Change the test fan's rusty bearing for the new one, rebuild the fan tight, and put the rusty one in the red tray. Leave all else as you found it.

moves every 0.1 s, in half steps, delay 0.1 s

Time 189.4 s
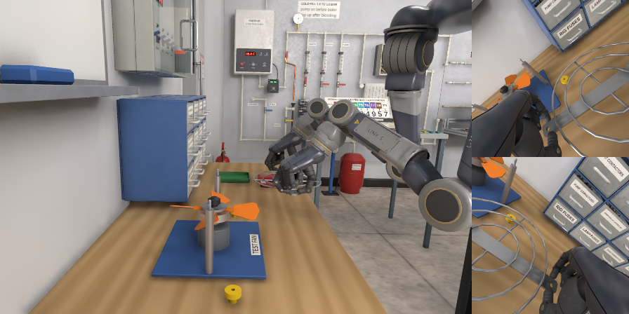C512 R538565509500600500400500500009t517530607i518563608m506545563r490541557l478541552e615552470 L538565451500600500600500499008t517470607i518438608m506456564r490459557l478459552e597548388

R493404487 L491404486e479482540
R476408470 L475410468r500498499
R456428448 L457434446
R441456428 L440462427
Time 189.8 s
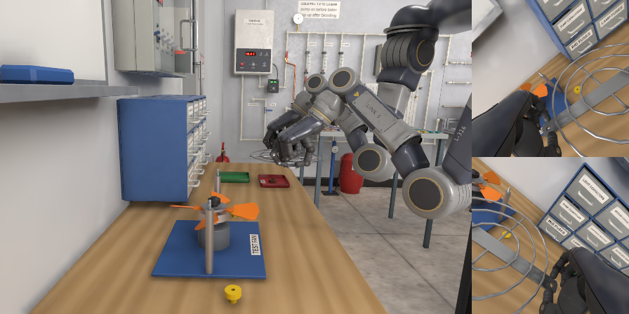C512 R532548503500600500400500500009t517530607i518563608m506545563r490543556l478542551e589547459 L532547445500600500600500499009t517470607i518438608m506455563r490457556l478458551e592545394

R434480418 L433482417
R431494416 L431494413
R430498414e493486463 L431498413
R431498416e489484462 L430498414
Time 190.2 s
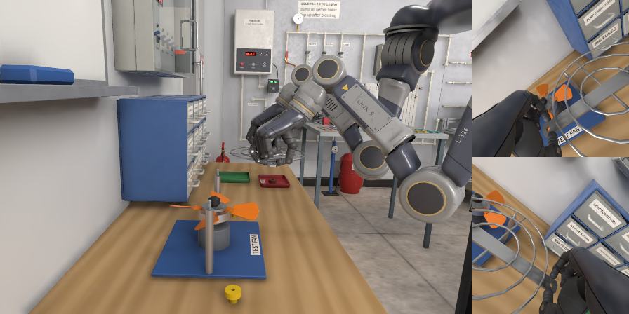C512 R517545485500600500400500500009t517530607i518562608m506545563r490543556l478542551e587544452 L517545427500600500600500499009t517470607i518438608m506455563r490457556l478458551e588546390

R431498416e486482465 L431498416
R431498416e482480467 L431500416
R431498416e479476467 L431500416
R430498417 L431498416
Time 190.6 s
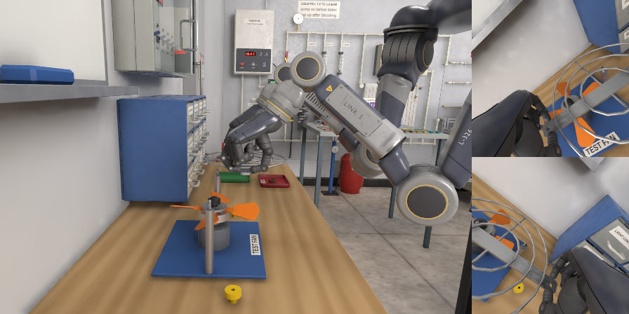C512 R502545467501600500400501500009t518530607i518562608m506545563r490543556l478542551e584540444 L501545409501600500600499499009t517470607i518438608m506455563r490457556l478458551e582544387

R431500419 L430498417
R444512434 L446510432
R466528457 L466528457
R485528481 L485528481
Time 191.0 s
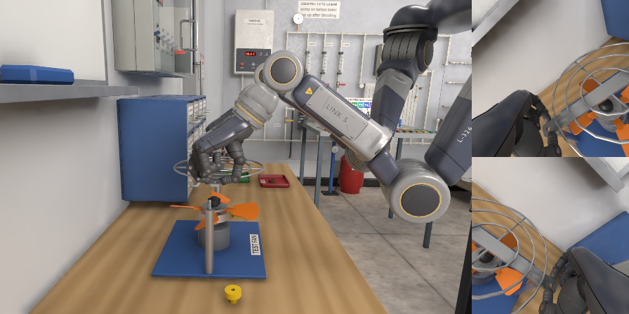C512 R489548452500600500400500500009t518530607i518562608m506545563r490543556l478542551e580536440 L489549394501600501600499499009t517470607i518438608m506455563r490457556l478458551e577542384

hold
hold
hold
L503498500
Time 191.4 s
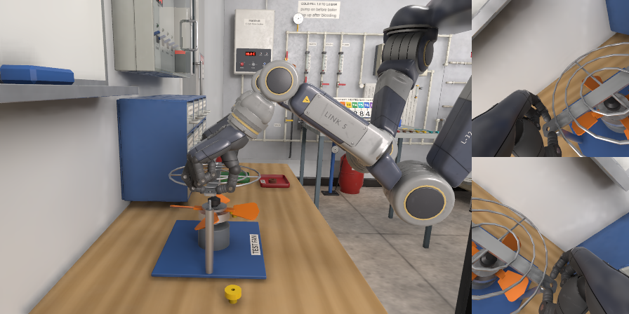C512 R489550452500600500400500500009t518530607i518562608m506545563r490543556l478542551e581536441 L488550393500600500600500499009t517470607i518438608m506455563r490457556l478458551e578543383

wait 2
R503498503 L504498501
hold
R503498503500502500500
hold
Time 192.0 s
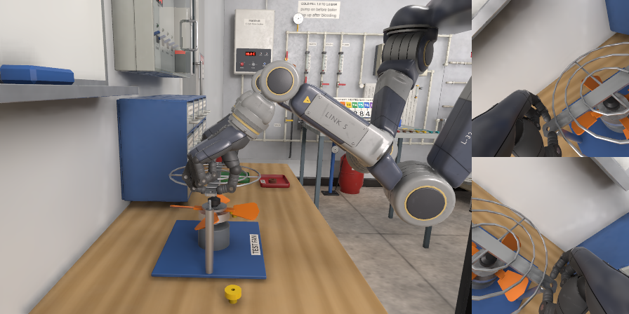C512 R489550452500600500400500501009t518530607i518562608m506545563r490543556l478542551e581536441 L489550394500600500600500499009t517470607i518438608m506455563r490457556l478458551e578543383

hold
R501508501 L500508500
R501516501 L499516499
R501520501 L501518499
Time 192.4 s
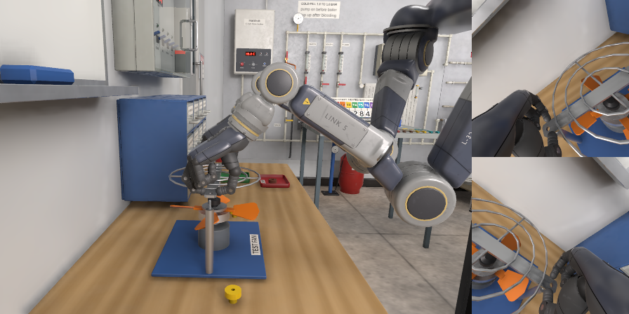C512 R489552452500600500400500501009t518530607i518562608m506545563r490543556l478542551e582537441 L488552394500600500600500499009t517470607i518438608m506455563r490457556l478458551e579543383

R501516501 L501514499
R503508503 L503508500
L503502500
hold
